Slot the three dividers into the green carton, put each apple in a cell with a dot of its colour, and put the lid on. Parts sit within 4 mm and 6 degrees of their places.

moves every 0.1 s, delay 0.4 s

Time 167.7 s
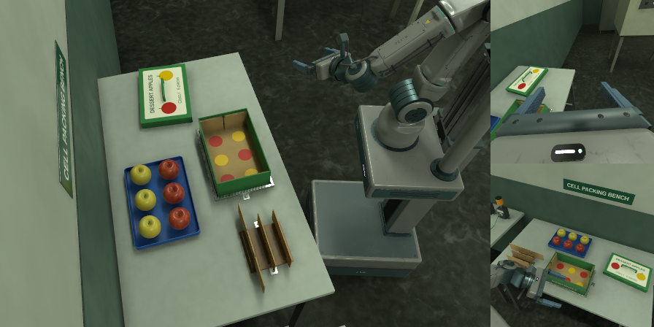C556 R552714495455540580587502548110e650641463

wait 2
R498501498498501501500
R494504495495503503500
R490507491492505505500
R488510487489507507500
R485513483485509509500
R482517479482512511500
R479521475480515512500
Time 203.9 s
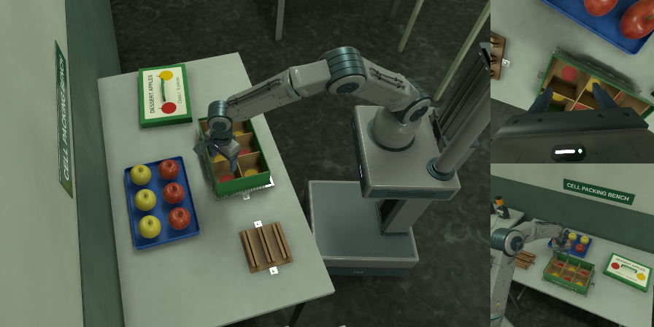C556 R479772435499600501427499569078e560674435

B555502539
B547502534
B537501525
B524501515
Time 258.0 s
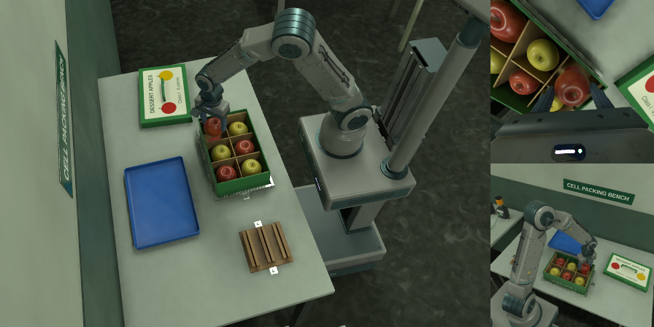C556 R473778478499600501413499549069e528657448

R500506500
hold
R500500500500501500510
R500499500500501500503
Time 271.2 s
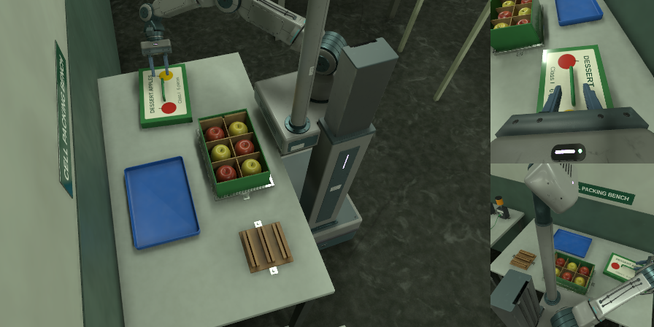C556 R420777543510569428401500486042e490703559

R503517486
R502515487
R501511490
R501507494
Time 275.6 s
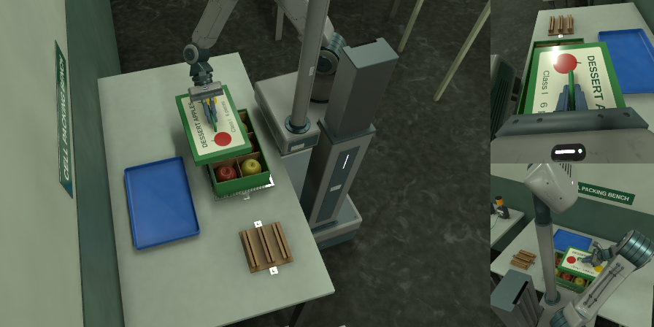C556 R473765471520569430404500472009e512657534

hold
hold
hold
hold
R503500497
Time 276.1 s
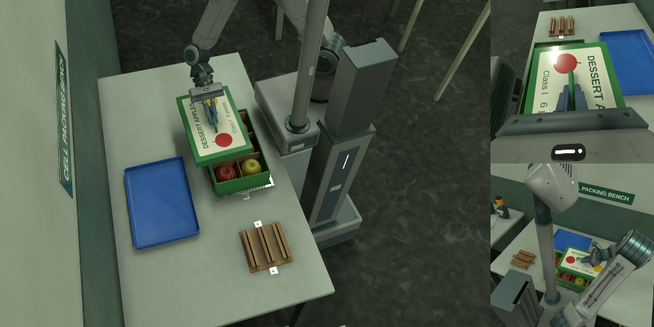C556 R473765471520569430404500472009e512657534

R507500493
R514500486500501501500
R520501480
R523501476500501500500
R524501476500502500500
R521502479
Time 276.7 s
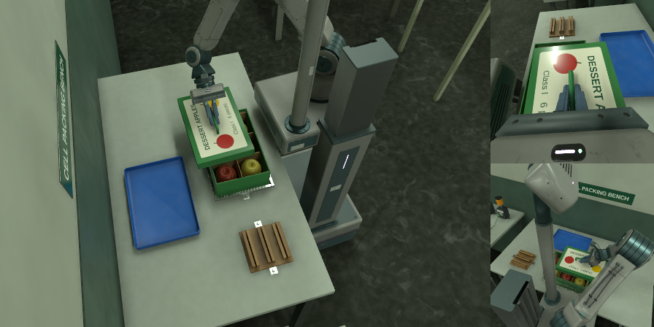C556 R476765467520569430404499472009e513656533

R518502483500501500500
R512503488
R507504493
R504505497500500500500
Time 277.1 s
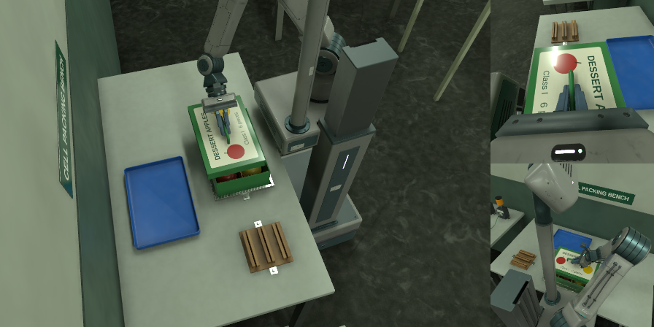C556 R484766458518569430403499474009e514654531

R502506498
R501507499
R500508500
R499510500
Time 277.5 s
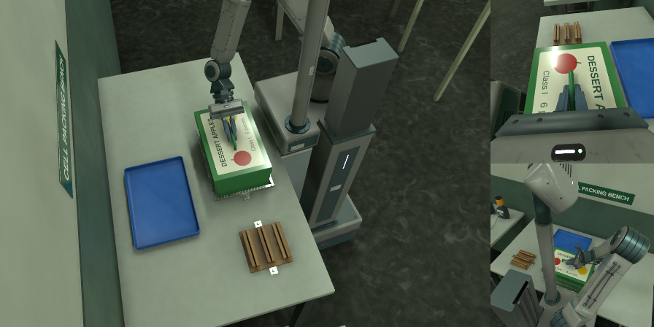C556 R489767453518569430403499475009e514654530

R500512500
R500512500
R500512500
R500511499
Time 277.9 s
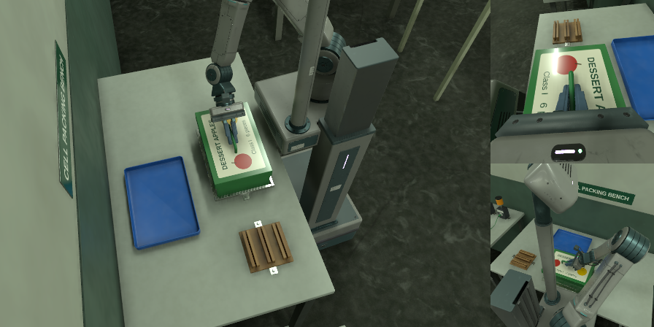C556 R489771453517569430403499475009e511656530

R500508498
hold
hold
hold
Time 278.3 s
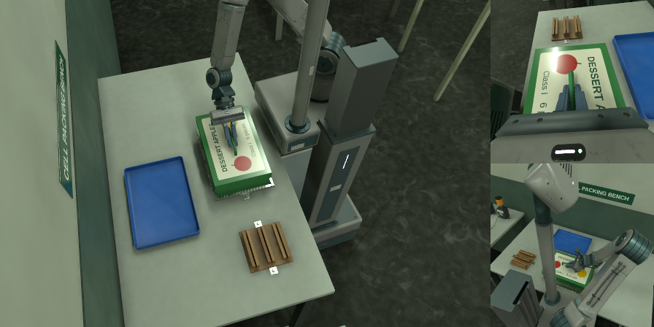C556 R489776454517568429403499475010e507661532

R501504498501500500531
hold
hold
hold
R499501502
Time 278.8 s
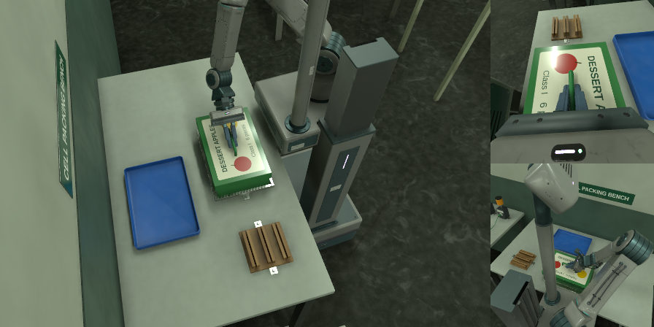C556 R489776454517568429403499475009e506662533

R499497505
R498487509
R496475516
R494468523
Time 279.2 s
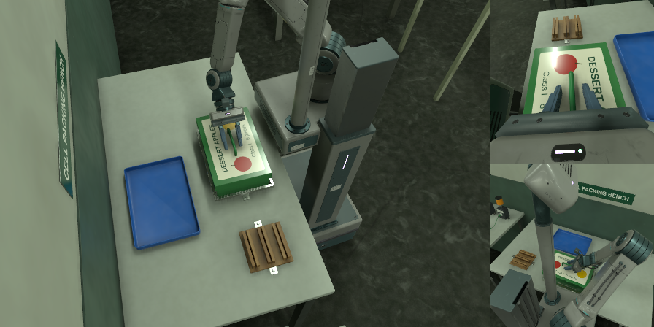C556 R489776453518568429403499475040e506662533

R492465528
R491463530
R491463531
R493469528
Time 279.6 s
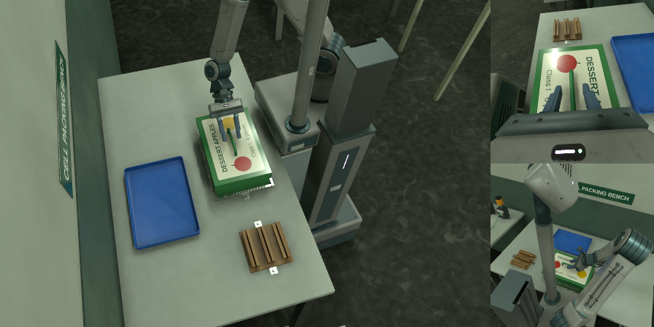C556 R488769459517569430403499475040e512656532

R495479520
R497488511
hold
R500499500
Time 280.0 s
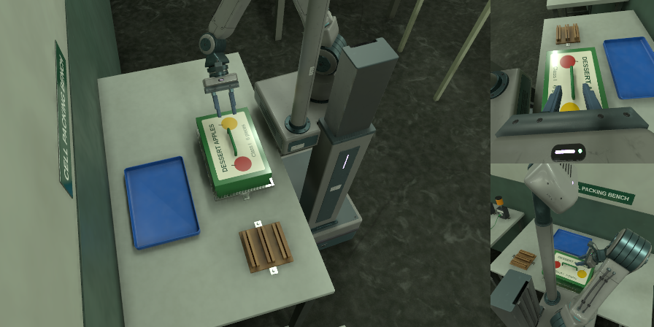C556 R484751473517569430403499475040e530645532

hold
hold
hold
hold
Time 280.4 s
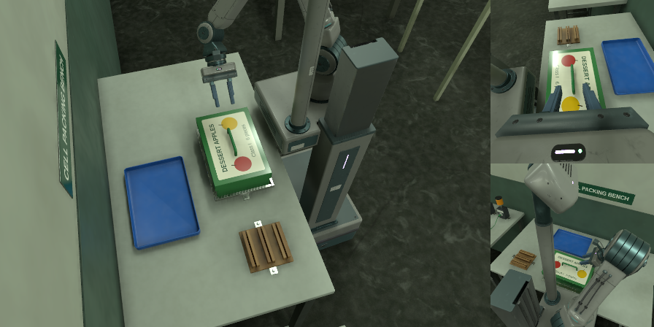C556 R484748476517569430403499475040e532644532

hold
hold
hold
hold
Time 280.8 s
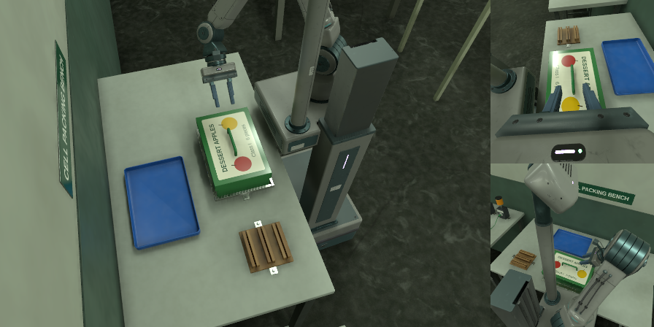C556 R484748476518569430403499475040e532644532

hold
hold
hold
hold
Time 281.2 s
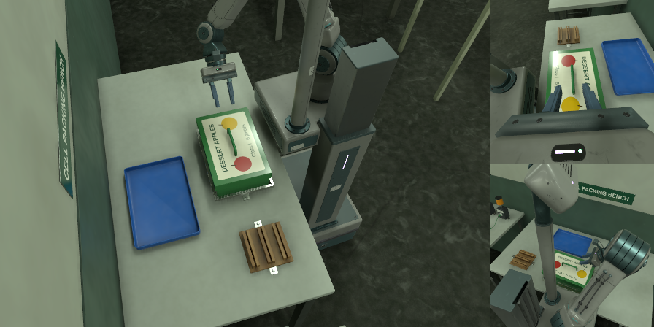C556 R484748476518569430403499475040e532644532

done
